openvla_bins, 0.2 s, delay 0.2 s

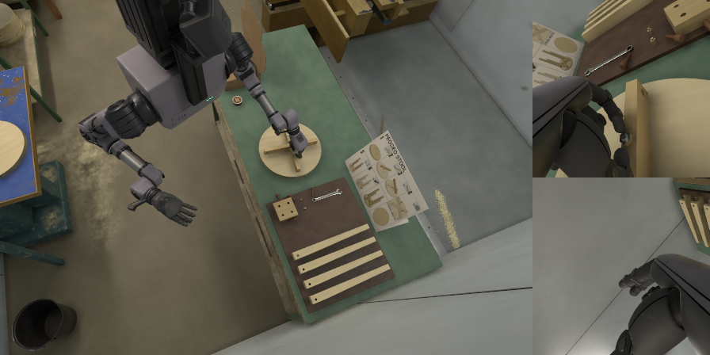R -310 115 1062, 53 -6 -84, 65 67 36, 96, tips 15 -12 123, 26 105 124, 5 106 125, -16 106 122, -40 102 103. L 155 -133 1682, -7 39 92, -64 -72 26, 8, tips 14 -31 108, 22 -62 109, 5 -45 63, -12 -43 56, -28 -40 51. Base. Camera 2409, 5 -40 -92

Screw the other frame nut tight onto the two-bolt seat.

128 128 128 128 128 128 255 128 128 128 128 128 128 128 128 128 128 128 128 128 128 128 127 128 129 131 97 56 20 128 128 128 128 128 128 128 129 132 128 127 129 129 129 131 128 128 128
